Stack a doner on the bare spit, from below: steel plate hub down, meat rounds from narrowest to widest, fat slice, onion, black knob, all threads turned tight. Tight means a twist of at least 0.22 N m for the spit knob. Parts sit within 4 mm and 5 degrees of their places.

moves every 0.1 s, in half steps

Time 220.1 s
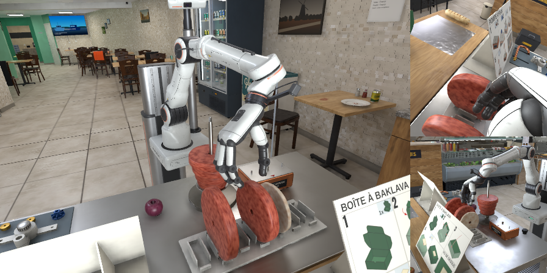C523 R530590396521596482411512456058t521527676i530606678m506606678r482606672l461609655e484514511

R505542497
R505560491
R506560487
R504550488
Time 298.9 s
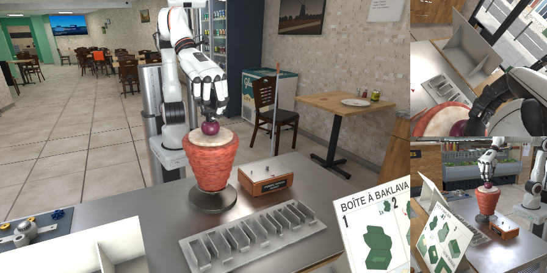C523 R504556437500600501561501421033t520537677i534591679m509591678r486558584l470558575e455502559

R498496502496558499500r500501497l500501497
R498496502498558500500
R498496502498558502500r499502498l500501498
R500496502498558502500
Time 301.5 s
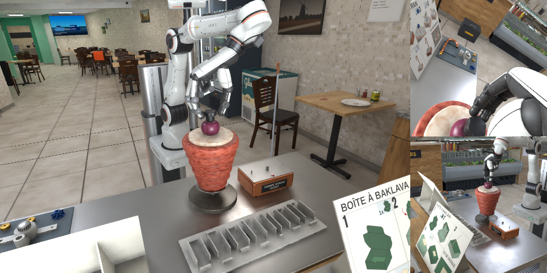C523 R504556437500600500401500489045t520532677i534598679m509599679r486560581l469558573e474505527

Ri500504499m500504499r500497509l501498508
Rt501501500r500499506l501499506
R496498501500478500500l500500504
R496496501500446500500m500499500r500500503l500500502
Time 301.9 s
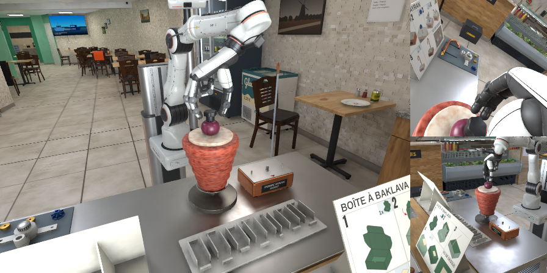C523 R504556437500600500402500483051t521531677i534603678m509603678r486558589l469556581e473505529

R495496503500424500500r500500503l500500502
R497496504498414500500r500500503
R499496504498408500500r500500502l501499502
R499496504496406499500r500499502
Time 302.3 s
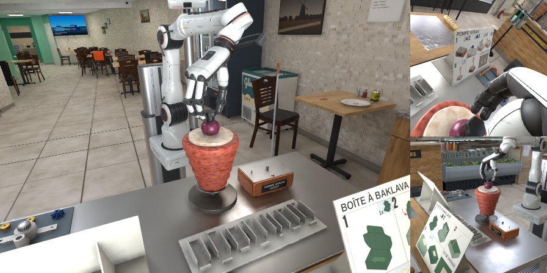C523 R504556437499600501430500429050t521531677i534603678m509602678r486558593l469556584e460501545

R498496502496406499500
R498496502496414497500
R498498502498420498500
R497498504498428498500
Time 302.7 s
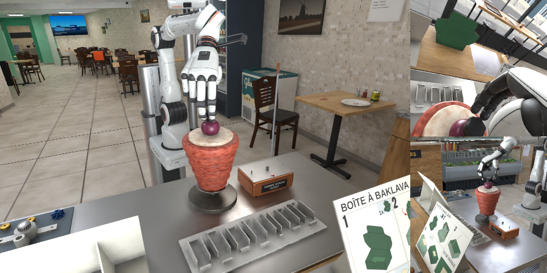C523 R504556437499600502489501401050t521531677i534603678m509602678r486557594l470555585e451502559

R498498502496436497500
R498498502496440497500
R498500502498442498500
R498500500498442498500
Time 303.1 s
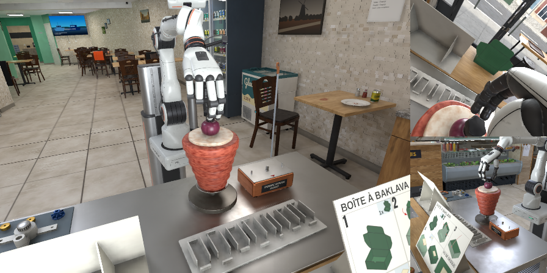C523 R504556438499600500535501406050t521531677i534603678m509602678r486557594l470555585e452503563

R498500500500442498500
R498498500500442498500
R500498500500442498500
R500500500500438498500
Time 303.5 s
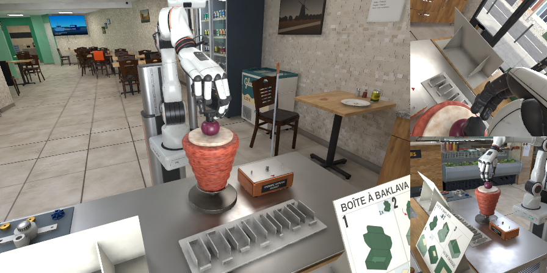C523 R504555437499600499571500430050t521531677i534603678m509602678r486557594l470555585e456502558

R500502500502434498500
R498500498502432498500
R498500498502428500500
R500502500504422501500
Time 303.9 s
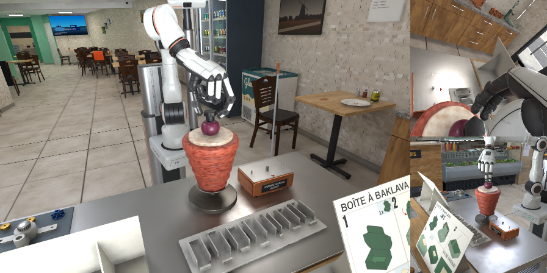C523 R504555437500600498597500474050t521531677i534602678m509602678r486557594l470555585e458501544

R500502500504418501500t500504500i500497500m500497500
R500500500504420501500t500505500i500496500m500496500
R500500500504428501500t500505500i500496500m500496500
R502500500506458501500t500505500i500496500m500496500
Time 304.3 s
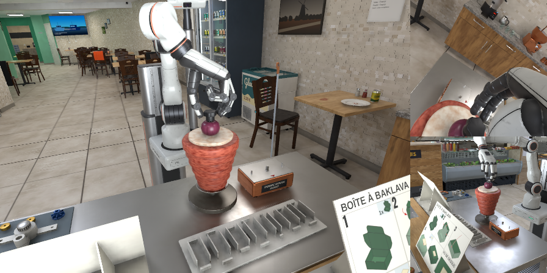C523 R504556437501600497595500532042t521535677i534599678m509598678r486557594l470555585e461504525

R500500500506486501500t500504500i500496500m500496500
R500500502t500499499i500496500m500496500
R500500502502508500500i500496500m500496500
R500500502500536500500t500499500i500496500m500496500
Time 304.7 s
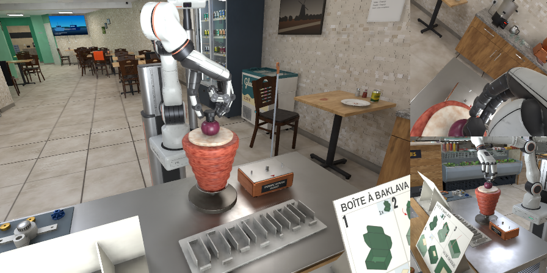C523 R504556437500600500594500535037t521535676i534594678m509593678r486557594l470555585e461505522

R497498504500564500500t500499500i500501500m500496500
R497498504498578500500t500501500i499500500m501500500
R498498502496582499500t501508498i499497499m500497498r500501498l500501498
R498496502496580497500t501515497i499492498m499493497r500500496l501500496
